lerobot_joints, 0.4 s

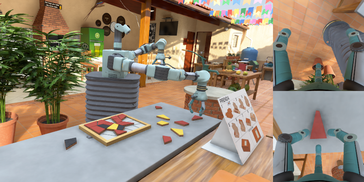R joints 85 31 -89 52 -125 104 62, 639 -309 47, -1 0 -100, -28 96 0, 54, tips 0 -35 147, 30 18 147, -30 17 147. L joints 117 58 -93 119 -111 124 -55, 391 281 253, 0 -1 -100, 26 -97 1, 142, tips 0 82 147, 71 -41 147, -71 -41 147. Torso joints 308. Base. Camera 287 -1550 454, -6 97 -23, 100 7 6
{"right_j1.pos": 85.3, "right_j2.pos": 31.5, "right_j3.pos": -89.3, "right_j4.pos": 52.4, "right_j5.pos": -124.8, "right_j6.pos": 104.4, "right_j7.pos": 61.9, "right_grip.pos": 38, "right_thumb_x.pos": 0.0, "right_thumb_y.pos": -35.0, "right_thumb_z.pos": 146.8, "right_index_x.pos": 30.4, "right_index_y.pos": 17.7, "right_index_z.pos": 146.5, "right_middle_x.pos": -30.2, "right_middle_y.pos": 17.3, "right_middle_z.pos": 147.0, "left_j1.pos": 116.9, "left_j2.pos": 58.0, "left_j3.pos": -92.8, "left_j4.pos": 119.2, "left_j5.pos": -111.2, "left_j6.pos": 124.3, "left_j7.pos": -55.4, "left_grip.pos": 100, "left_thumb_x.pos": 0.0, "left_thumb_y.pos": 82.0, "left_thumb_z.pos": 146.6, "left_index_x.pos": 71.1, "left_index_y.pos": -41.0, "left_index_z.pos": 146.5, "left_middle_x.pos": -71.1, "left_middle_y.pos": -41.0, "left_middle_z.pos": 146.5, "t1.pos": 308.0, "forward.pos": 0.0, "left.pos": 0.0, "turn_left.pos": 0.0}

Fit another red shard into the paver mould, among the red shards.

{"right_j1.pos": 85.1, "right_j2.pos": 31.4, "right_j3.pos": -89.1, "right_j4.pos": 52.4, "right_j5.pos": -124.8, "right_j6.pos": 104.0, "right_j7.pos": 62.1, "right_grip.pos": 38, "right_thumb_x.pos": 0.0, "right_thumb_y.pos": -35.1, "right_thumb_z.pos": 146.7, "right_index_x.pos": 30.5, "right_index_y.pos": 17.8, "right_index_z.pos": 146.5, "right_middle_x.pos": -30.3, "right_middle_y.pos": 17.4, "right_middle_z.pos": 146.9, "left_j1.pos": 116.9, "left_j2.pos": 58.0, "left_j3.pos": -92.8, "left_j4.pos": 119.2, "left_j5.pos": -111.2, "left_j6.pos": 124.3, "left_j7.pos": -55.4, "left_grip.pos": 100, "left_thumb_x.pos": 0.0, "left_thumb_y.pos": 82.0, "left_thumb_z.pos": 146.6, "left_index_x.pos": 71.1, "left_index_y.pos": -41.0, "left_index_z.pos": 146.5, "left_middle_x.pos": -71.1, "left_middle_y.pos": -41.0, "left_middle_z.pos": 146.5, "t1.pos": 308.0, "forward.pos": 0.0, "left.pos": 0.0, "turn_left.pos": 0.0}
